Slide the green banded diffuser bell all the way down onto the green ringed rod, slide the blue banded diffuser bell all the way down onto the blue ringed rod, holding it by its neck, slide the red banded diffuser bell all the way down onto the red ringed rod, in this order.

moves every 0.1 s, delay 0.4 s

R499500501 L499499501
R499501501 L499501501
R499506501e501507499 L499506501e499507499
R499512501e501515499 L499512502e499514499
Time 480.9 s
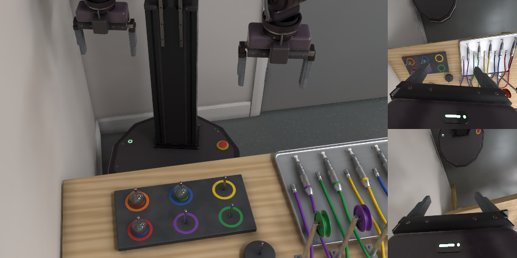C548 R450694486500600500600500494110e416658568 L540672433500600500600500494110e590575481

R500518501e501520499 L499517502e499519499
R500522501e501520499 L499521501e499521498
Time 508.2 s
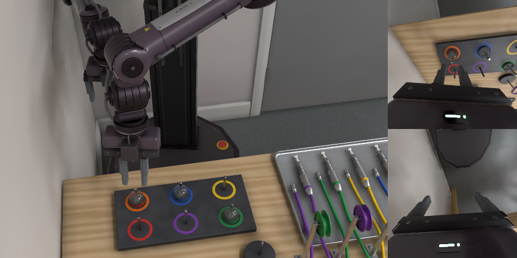C548 R450734486500600500600500494110e417699568 L469721408499597475600500495030e531628459

hold
hold
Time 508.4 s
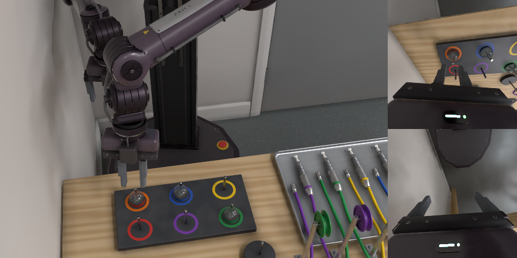C548 R450734486500600500600500494110e417699568 L469722407499597474600500495030e530628459

hold
hold
L502499502
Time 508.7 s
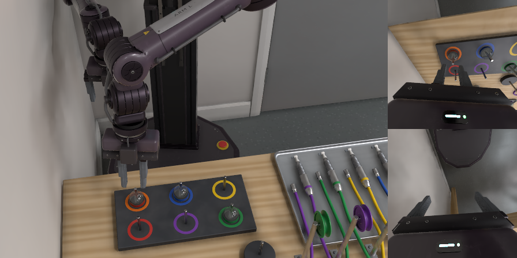C548 R450734486500600500600500494110e417699568 L469722407499597474600500494030e530629459

hold
L501499501
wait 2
L501508501
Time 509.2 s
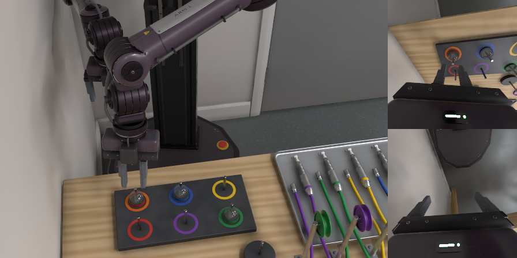C548 R450734486500600500600500494110e417699568 L469722408499597474600500494030e531629459

L501516501
L501516501
L501512501500500500477
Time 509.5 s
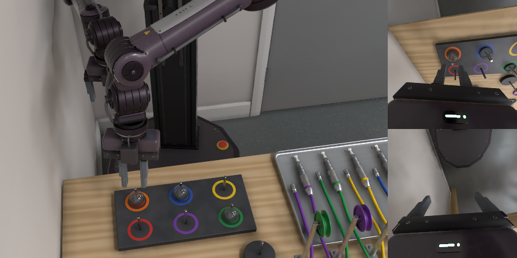C548 R450734486500600500600500494110e417699568 L469722408499597474600500495030e531629459

L501506501
L501502501
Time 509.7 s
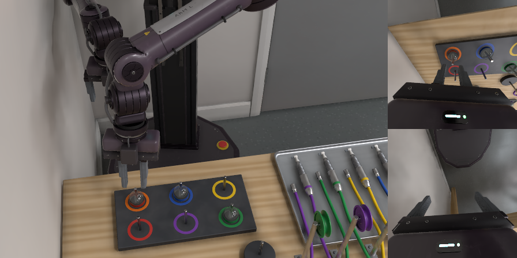C548 R450734486500600500600500494110e417699568 L469724408499597474600500495030e530631459

hold
hold
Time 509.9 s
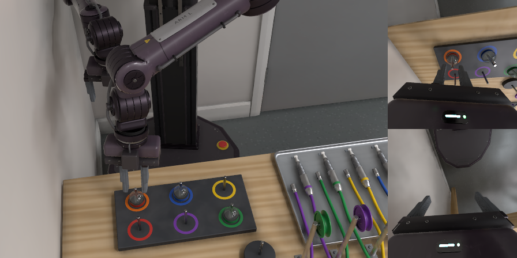C548 R450734486500600500600500494110e417699568 L469728408499597474600500495030e530633460

hold
hold
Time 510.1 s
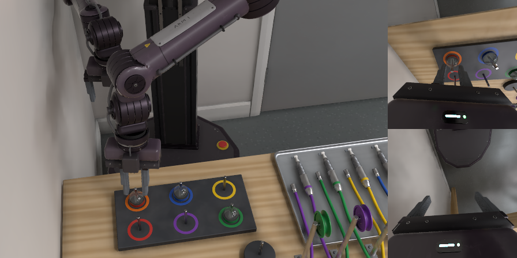C548 R450734486500600500600500494110e417699568 L469729408499597474600500495029e529633460

hold
L501495501
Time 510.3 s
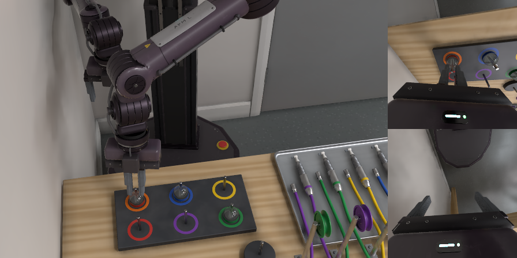C548 R450734486500600500600500494110e417699568 L469729408499597474600500495009e529633460

L501489501
L501482501
L501476501
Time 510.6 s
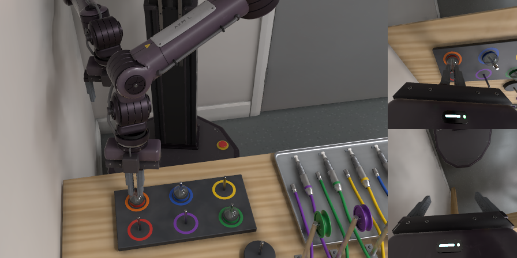C548 R450734486500600500600500494110e417699568 L469729408499597474600500495009e529633460

L501471501
L501470500
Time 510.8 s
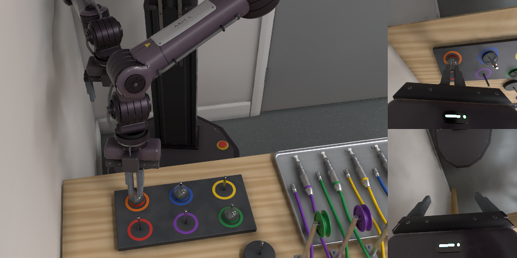C548 R450734486500600500600500494110e417699568 L469728408499597474600500495009e530633460

L502474495
L503481488
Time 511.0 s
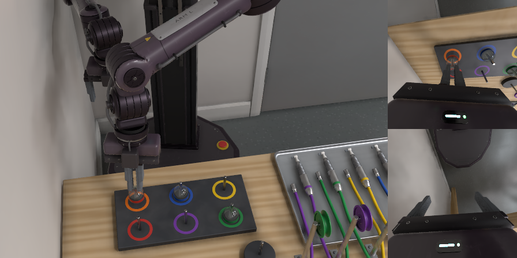C548 R450734486500600500600500494110e417699568 L469724408499597474600500495009e531631459

L504488477
L505495469
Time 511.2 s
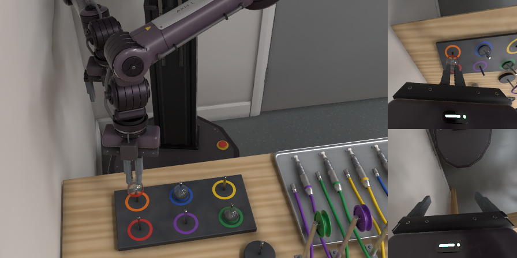C548 R450734486500600500600500494110e417699568 L469716407499597474600500495009e532626459

L505502469
L505507474
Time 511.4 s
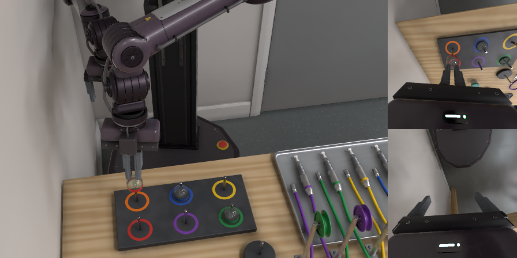C548 R450734486500600500600500494110e417699568 L470712405499597474600500495009e532625459

L504510485
L502511495
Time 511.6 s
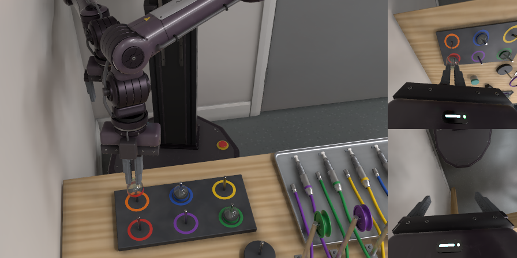C548 R450734486500600500600500494110e417699568 L471710399499597474600500495009e530624460

L501508500
L501504501
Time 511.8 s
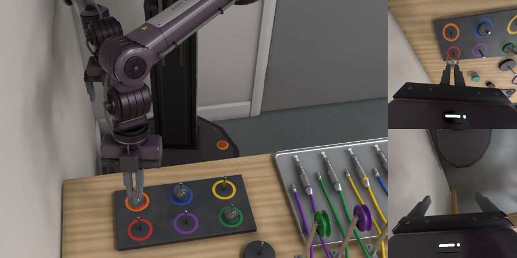C548 R450734486500600500600500494110e417699568 L472712391499597475600500495009e523627461

hold
hold
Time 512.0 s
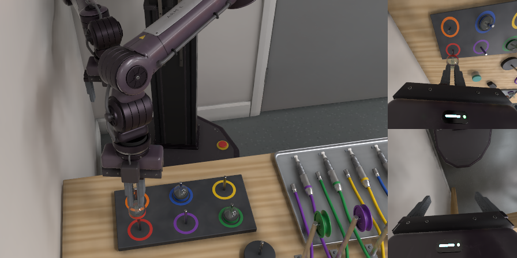C548 R450734486500600500600500494110e417699568 L472714389499597475600500495009e522628461

hold
hold
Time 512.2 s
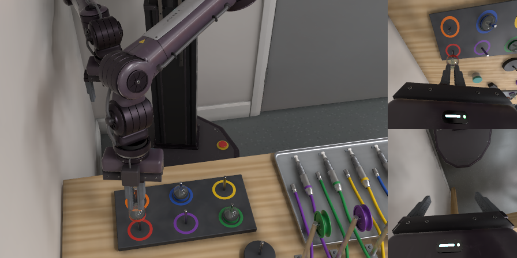C548 R450734486500600500600500494110e417699568 L472715389499597475600500495009e521630461

hold
hold
hold
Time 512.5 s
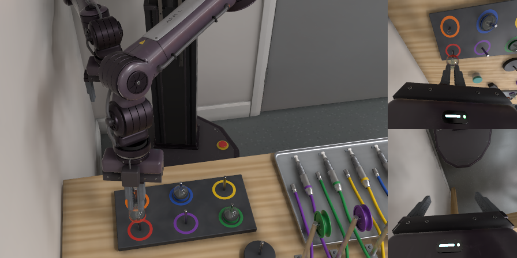C548 R450734486500600500600500494110e417699568 L472716389499597474600500495009e520630461

L502500501
L502502501
L502503502
L501504502
L501505502
L501504502
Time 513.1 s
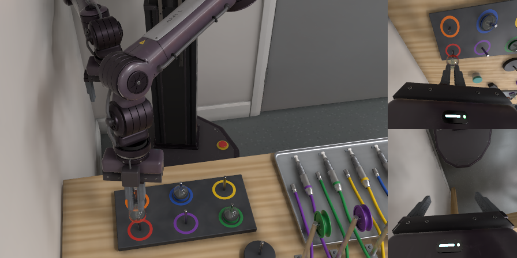C548 R450734486500600500600500494110e417699568 L472716389499597474600500495009e521630461

hold
hold
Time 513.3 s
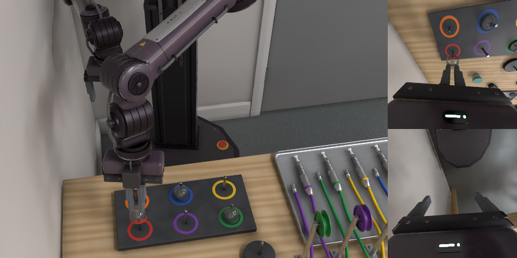C548 R450734486500600500600500494110e417699568 L472717389499597474600500495009e521631461

hold
hold
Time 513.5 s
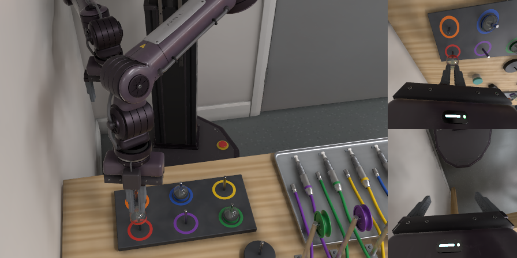C548 R450734486500600500600500494110e417699568 L472718389499597474600500495009e520631461

L501507501
L501515501
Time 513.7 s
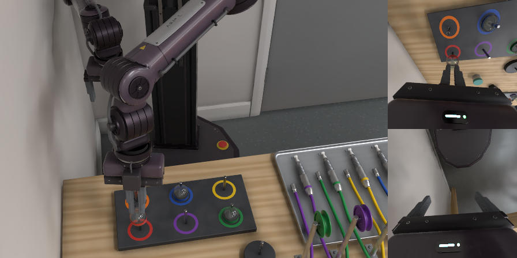C548 R450734486500600500600500494110e417699568 L472719389499597474600500495009e520632461

L501521502
L501521502
L501515502
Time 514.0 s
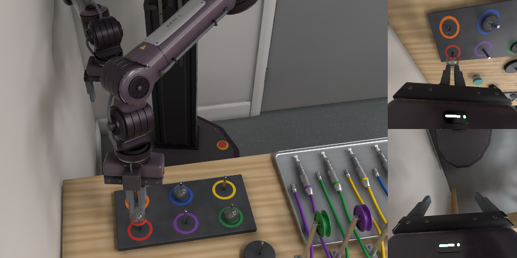C548 R450734486500600500600500494110e417699568 L472719389499597474600500495009e520632461

L501507501
hold
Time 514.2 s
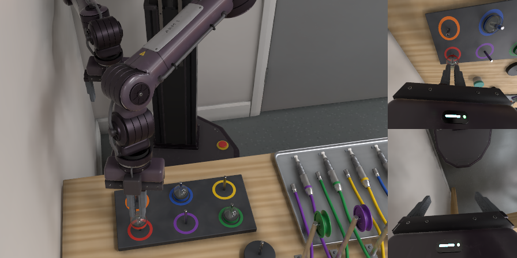C548 R450734486500600500600500494110e417699568 L472724389499597474600500495009e518636462

L502500502
hold
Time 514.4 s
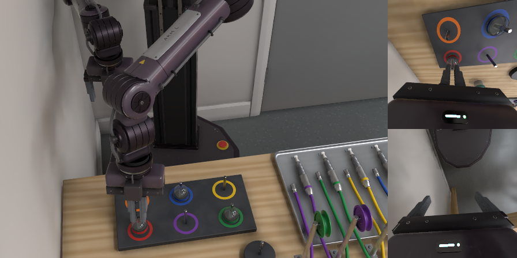C548 R450734486500600500600500494110e417699568 L472728389499597475600500495009e517637462

hold
L501499501500500500515
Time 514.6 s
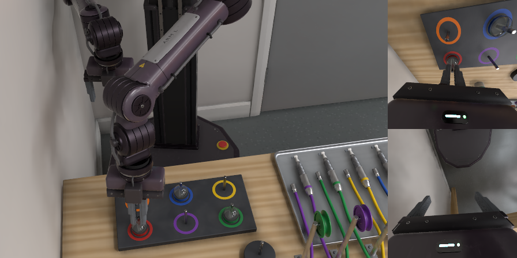C548 R450734486500600500600500494110e417699568 L472729389499597474600500495009e517639463

hold
hold
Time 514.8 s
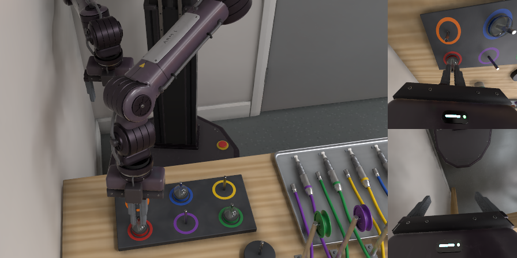C548 R450734486500600500600500494110e417699568 L472729389499597474600500495009e517639463

hold
hold
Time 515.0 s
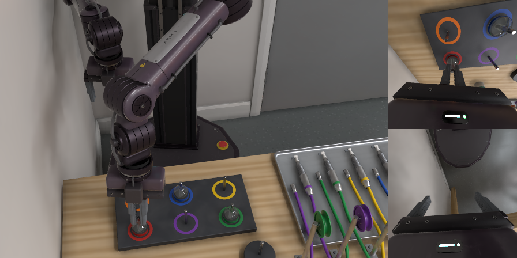C548 R450734486500600500600500494110e417699568 L472729389499597474600500495009e517639463

hold
L501495503
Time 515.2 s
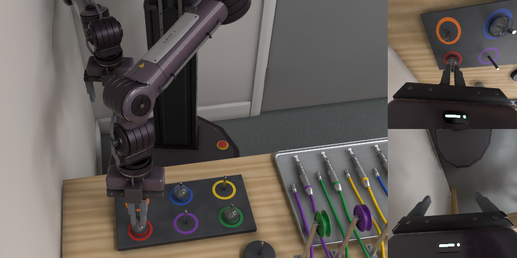C548 R450734486500600500600500494110e417699568 L472729389499597474600500495009e516639463

L501486503e504489498
L502475502
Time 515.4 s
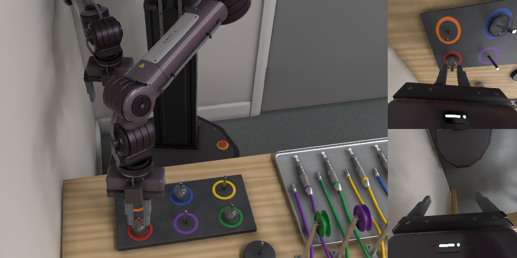C548 R450734486500600500600500494110e417699568 L472729389499597474600500495024e516639463

L502464502
L501464502500500500540
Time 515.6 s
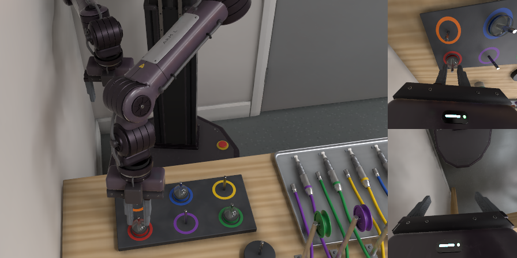C548 R450734486500600500600500494110e417699568 L472729389499597474600500495024e517638463

L501472501500500500540
L501482502500500500540
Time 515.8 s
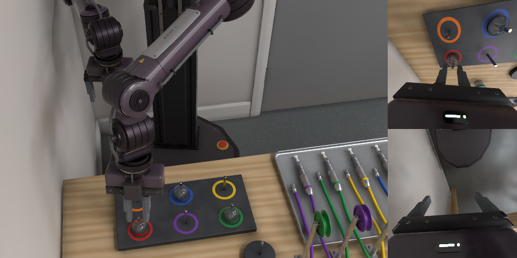C548 R450734486500600500600500494110e417699568 L472725389499597474600500494024e518636462

L501492502500500500540
L502498501500500500529
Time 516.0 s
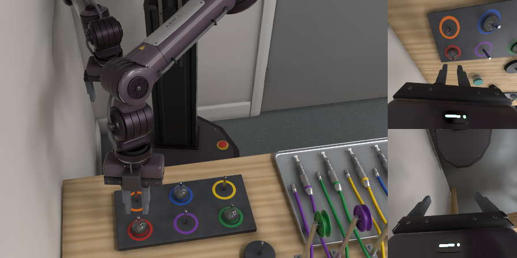C548 R450734486500600500600500494110e417699568 L472717389499597474600500495024e520631461

hold
hold
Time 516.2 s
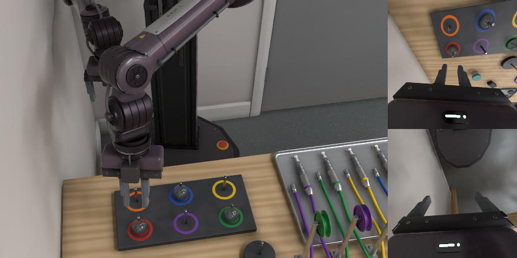C548 R450734486500600500600500494110e417699568 L472712389499597474600500495033e521628461

hold
hold
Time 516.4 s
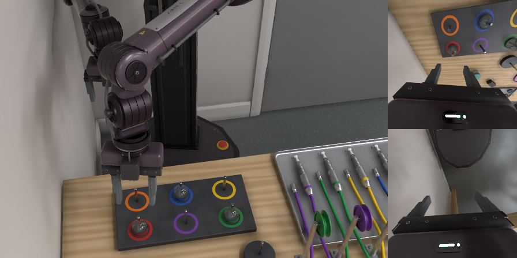C548 R450734486500600500600500494110e417699568 L472711389499597474600500495064e522627461

hold
hold
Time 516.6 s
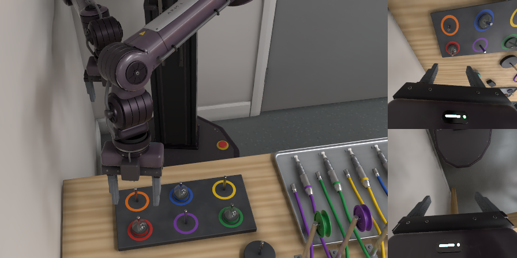C548 R450734486500600500600500494110e417699568 L472711389499597474600500494070e522627461

hold
hold
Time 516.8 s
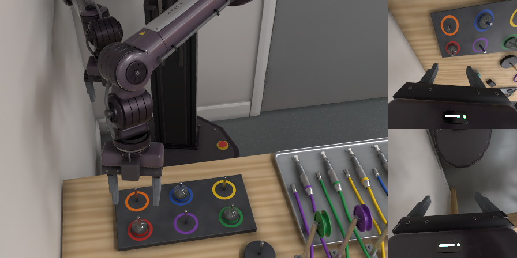C548 R450734486500600500600500494110e417699568 L472711389499597474600500495070e522627461

hold
hold
